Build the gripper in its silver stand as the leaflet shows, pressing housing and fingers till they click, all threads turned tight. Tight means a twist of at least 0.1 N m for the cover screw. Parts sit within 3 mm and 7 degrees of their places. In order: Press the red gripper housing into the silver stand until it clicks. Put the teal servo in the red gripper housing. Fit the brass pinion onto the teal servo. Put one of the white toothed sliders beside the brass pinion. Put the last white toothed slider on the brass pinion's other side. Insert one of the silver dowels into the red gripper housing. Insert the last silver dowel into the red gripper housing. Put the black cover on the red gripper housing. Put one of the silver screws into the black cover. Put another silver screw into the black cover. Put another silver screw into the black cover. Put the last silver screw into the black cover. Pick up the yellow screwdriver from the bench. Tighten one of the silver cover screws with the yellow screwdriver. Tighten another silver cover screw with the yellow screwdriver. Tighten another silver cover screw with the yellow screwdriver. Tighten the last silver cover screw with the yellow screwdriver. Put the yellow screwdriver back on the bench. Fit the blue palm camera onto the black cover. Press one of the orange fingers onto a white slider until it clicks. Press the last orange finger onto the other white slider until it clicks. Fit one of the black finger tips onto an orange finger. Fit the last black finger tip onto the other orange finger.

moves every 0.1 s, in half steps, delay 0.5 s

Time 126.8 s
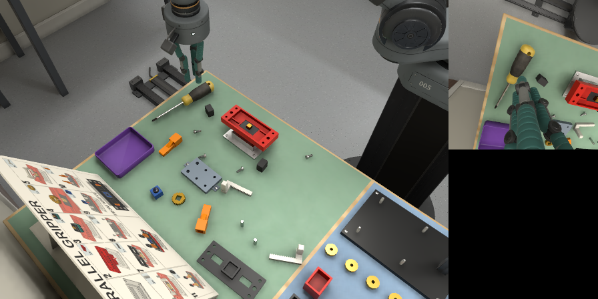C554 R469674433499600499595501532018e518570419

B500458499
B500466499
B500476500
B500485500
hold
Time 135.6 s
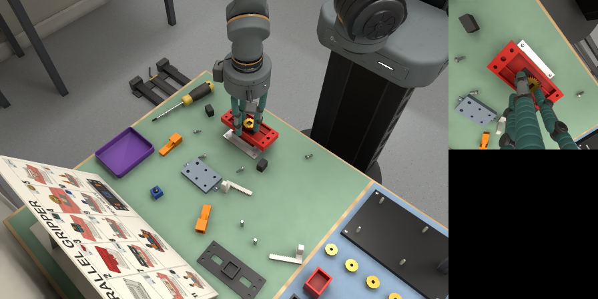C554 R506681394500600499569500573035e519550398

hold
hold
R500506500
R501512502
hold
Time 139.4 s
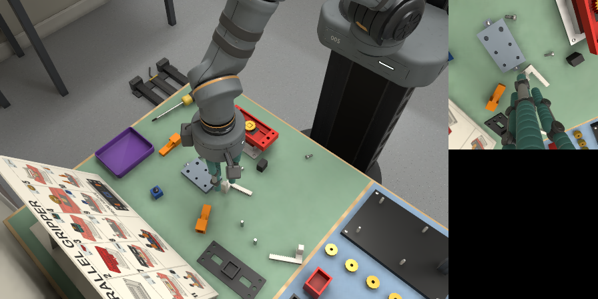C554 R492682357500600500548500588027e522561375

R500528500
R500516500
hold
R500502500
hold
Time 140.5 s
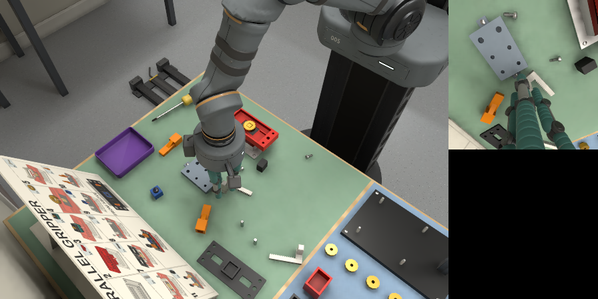C554 R492691357500600500547500588027e518567373

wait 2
R500486500500500500494
R501466502
R501438508
R505422522503502501500
R512428554505508502504
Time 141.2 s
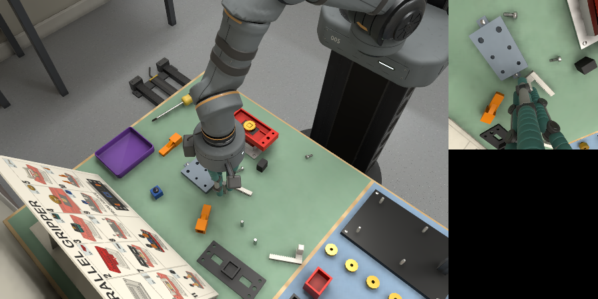C554 R492691357500600500547500588015e518567373

R519448585507514506500
R522468604508518509500
R525484609511520511500
R525492611512520512500
R525494609512520512500
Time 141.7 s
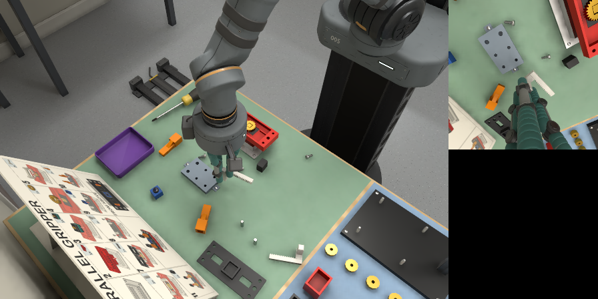C554 R493677360499600500549501587014e523558377

R522498593508514509500
R517502571506508504500
R508510540504504500500
R503514516
hold
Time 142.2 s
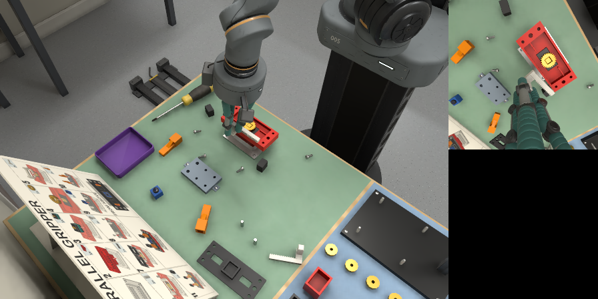C554 R498671388489599507562501578014e534547390

hold
R500500500
hold
R500502500
R499504503500502500500
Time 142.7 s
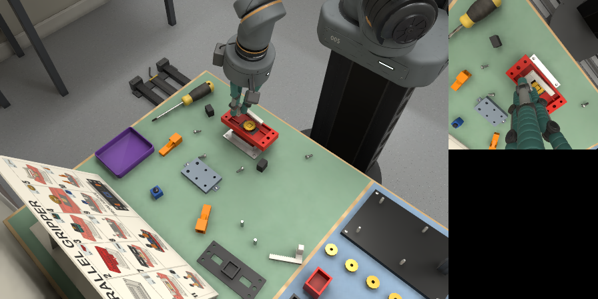C554 R501672401487599511566501575014e536547396

R497508503
R499508503
R498506501
R500504500
R502504499
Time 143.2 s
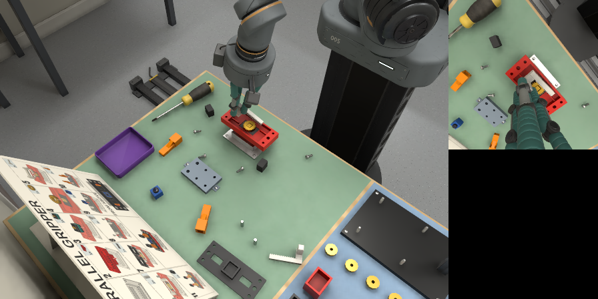C554 R501672401487599511567501575014e536547396

R503504501
R503502503
R502502504
R501506502
R501510502498500494500
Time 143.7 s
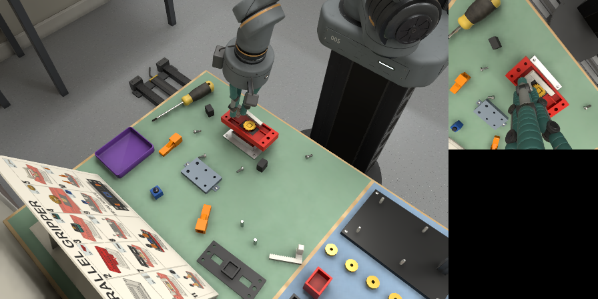C554 R501674401487599511567501574014e535548396

R497512503493500490500
R496512506490500487500e447496523
R495512509487500486500e443498531
R497510508488500488500e443500531
R498510505491500489500
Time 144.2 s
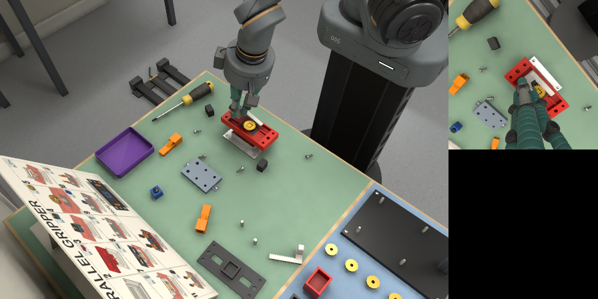C554 R501675401487599511567501574014e535549397

R499510503494500492500
R501508502
hold
hold
R502502499
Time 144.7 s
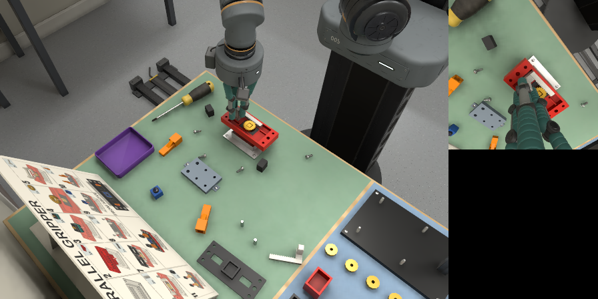C554 R500678402497600502567501574014e522549402

R504500498500500500510e507504497
Re512502497
hold
hold
hold
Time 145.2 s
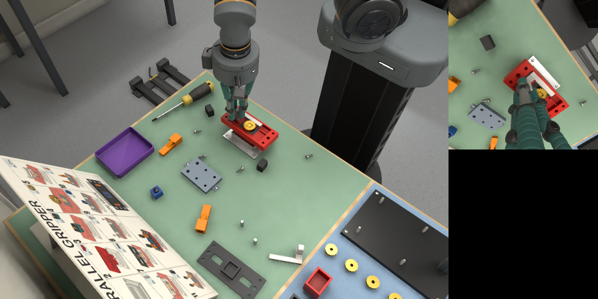C554 R500679402500600500567500574014e518549404

hold
hold
R500488500
R500472496e535484496
R508456477e560478483
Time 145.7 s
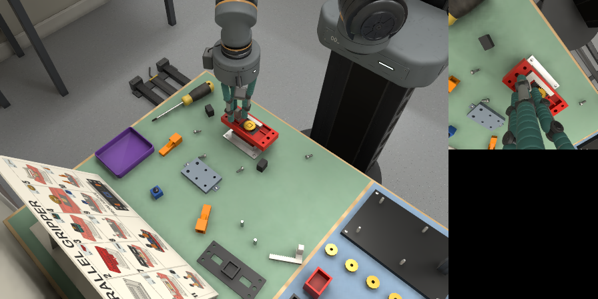C554 R500679402500600500567500574024e520550403

R520450455500498500500e566478472
R530468427500492500500e558486458
R534494405500486500500e536500446
R540512394501480497500e525510437
R540518394500476500500
R541518396498476501500
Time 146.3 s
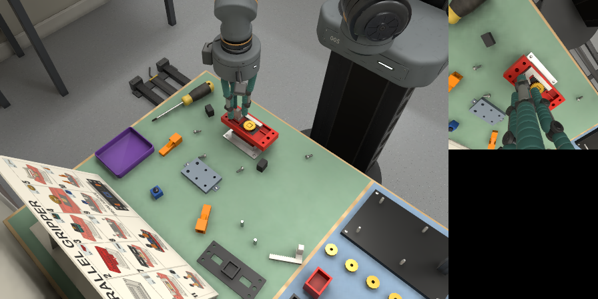C554 R501673401500600499567501574024e527547402

R541518396498476501500
R541518396499474498500
R541520396499474498503
R541518396497474499500
R541518396496474502500
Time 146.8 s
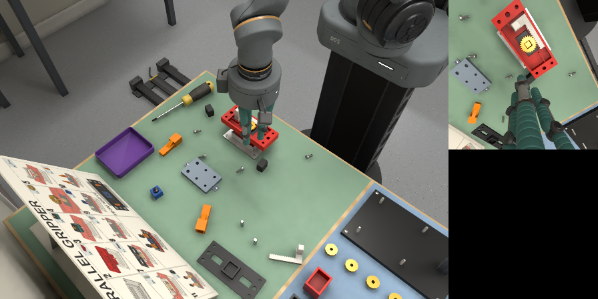C554 R510671377500600501556500583024e538547388

R541518396498476501500
R539520399497478499500
R537518402497482499500
R532516412497486499500
R525510435
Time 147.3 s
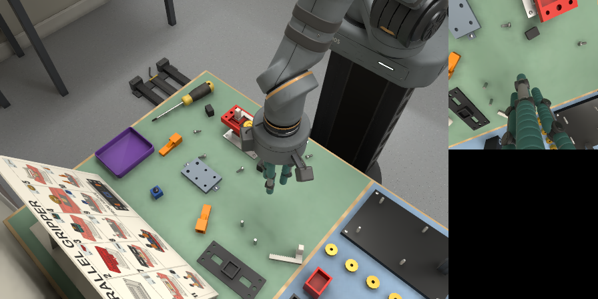C554 R521676349500600501536499593027e544553370

R514506461
R506502482
hold
hold
hold
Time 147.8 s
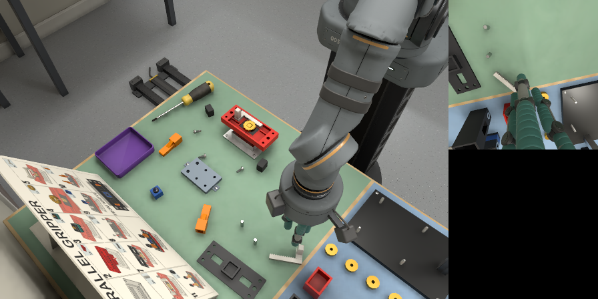C554 R531681323500600501518499598027e551562355

R498514501498498501500
R499526503
R499536503
R498538501
R498530501
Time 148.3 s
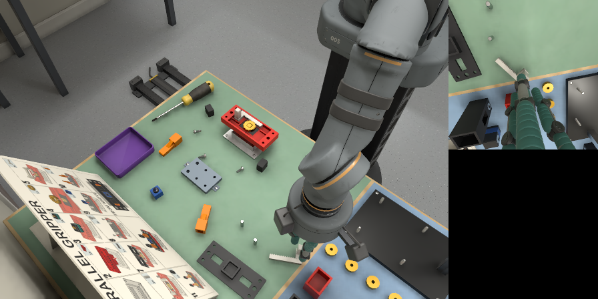C554 R533682318500600500517500599027e553564352

R500516500
hold
hold
R500500500500500500484
hold
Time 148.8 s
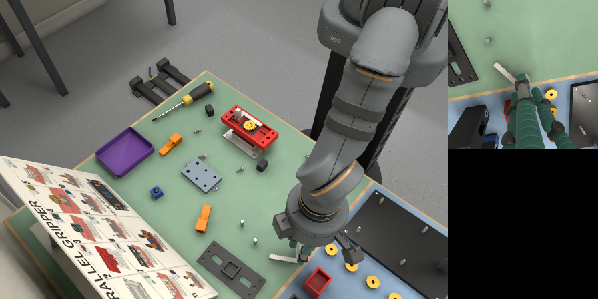C554 R533689319500600500516500599027e551568350

hold
hold
hold
hold
hold
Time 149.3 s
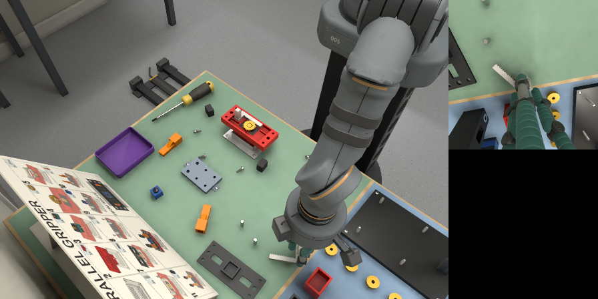C554 R533691318500600500516500599025e551570349

R500500500500500500507
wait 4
R500486504500500500504
R497472512
R488464542500504500500
R479464574499508498500
R473468594498516494500
R472472603497524493500
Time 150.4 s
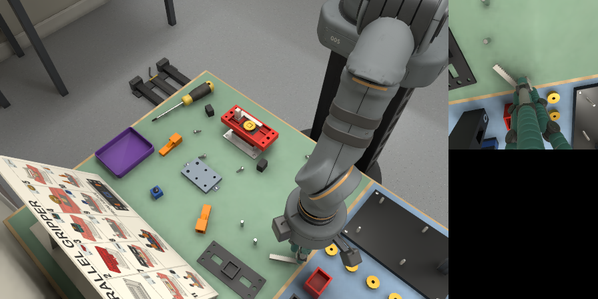C554 R533691318500600500516500599015e551570349

R470474604496528491500
R470474604496528491500
R471474606498530490500
R471474606498530490500
R472474603498528490500
